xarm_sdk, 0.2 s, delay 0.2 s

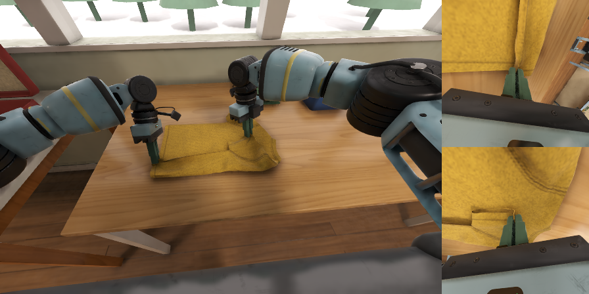R 594 -141 36, -23 -15 -96, 55 -84 0, 3. L 510 179 28, -49 -1 -87, -87 -1 49, 3. Base. Head -5 50. Camera 217 -7 418, 64 -6 -77, -9 -100 0
right.set_servo_cartesian([593.9, -141.2, 36.2, -179.9, 15.8, 33.2])
right.set_gripper_position(21)
left.set_servo_cartesian([510.5, 179.3, 28.2, 150.5, 0.0, -89.3])
left.set_gripper_position(23)
base.move(0.0, 0.0, 0.0)
head.move(-5.1, 50.1)

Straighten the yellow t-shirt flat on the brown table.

right.set_servo_cartesian([595.8, -141.3, 27.2, -179.9, 15.8, 33.7])
right.set_gripper_position(23)
left.set_servo_cartesian([510.5, 179.0, 24.7, 150.1, 0.0, -89.5])
left.set_gripper_position(43)
base.move(0.1, -0.1, 0.0)
